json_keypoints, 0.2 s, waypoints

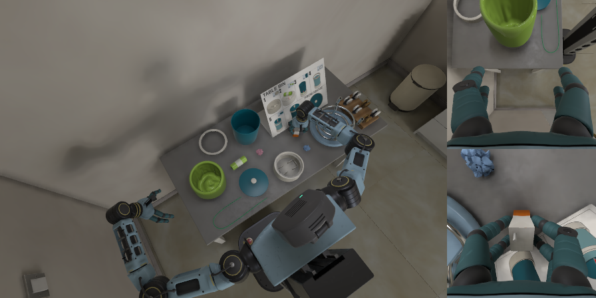R 482 -434 48, 0 0 -100, 60 80 0, 28, tips 19 -22 131, 19 22 131, -19 22 131, -19 -23 131. L 443 390 266, 0 -50 -87, -100 0 0, 112, tips 19 66 131, 19 -66 131, -19 -66 131, -19 66 131. Base. Camera 91 176 1313, 38 -14 -91, -52 -85 -9
{"right": {"points": [481.6, -433.9, 168.5, 467.2, -453.3, 48.5, 495.8, -414.7, 48.5], "thumb": [18.6, -21.8, 131.3], "index": [18.6, 22.5, 131.4], "middle": [-18.6, 22.3, 131.4], "ring": [-18.6, -22.5, 131.4]}, "left": {"points": [443.1, 450.4, 370.2, 377.1, 390.3, 266.4, 508.8, 390.5, 266.1], "thumb": [18.6, 66.1, 131.1], "index": [18.6, -66.0, 131.1], "middle": [-18.6, -66.0, 131.1], "ring": [-18.6, 66.1, 131.0]}, "base": [0.0, 0.0, 0.000]}

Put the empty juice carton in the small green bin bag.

{"right": {"points": [481.7, -434.1, 168.2, 472.6, -446.3, 48.2, 490.6, -421.4, 48.2], "thumb": [18.6, -18.4, 131.3], "index": [18.6, 17.3, 130.7], "middle": [-18.6, 18.0, 130.6], "ring": [-18.6, -18.1, 130.6]}, "left": {"points": [443.6, 450.5, 370.6, 377.5, 390.0, 267.1, 509.2, 390.1, 266.7], "middle": [-18.6, -66.1, 131.0]}, "base": [-0.2, -0.8, 0.000]}
